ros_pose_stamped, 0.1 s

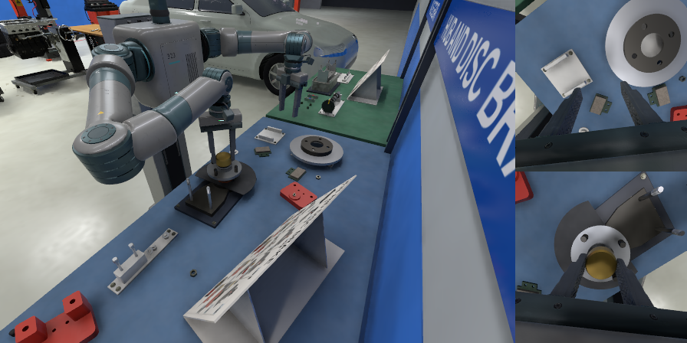R 421 -179 134, 0 0 -100, -71 -71 0, 54. L 500 201 180, 0 0 -100, 92 -38 0, 71. Base. Camera 838 -722 607, -36 70 -62, 88 48 2
right_pose: {position: {x: 0.4205, y: -0.1794, z: 0.1339}, orientation: {x: 0.924, y: -0.381, z: -0.001, w: 0.001}}
right_gripper: {position: 0.0536}
left_pose: {position: {x: 0.5004, y: 0.2005, z: 0.1804}, orientation: {x: -0.831, y: -0.556, z: -0.001, w: 0.001}}
left_gripper: {position: 0.0710}
base: {forward: 0.0000, left: 0.0000, turn_left: 0.000}

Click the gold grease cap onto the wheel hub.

right_pose: {position: {x: 0.4209, y: -0.1787, z: 0.1310}, orientation: {x: 0.925, y: -0.381, z: 0.000, w: 0.001}}
right_gripper: {position: 0.0437}
left_pose: {position: {x: 0.5004, y: 0.2005, z: 0.1805}, orientation: {x: -0.831, y: -0.556, z: -0.001, w: 0.001}}
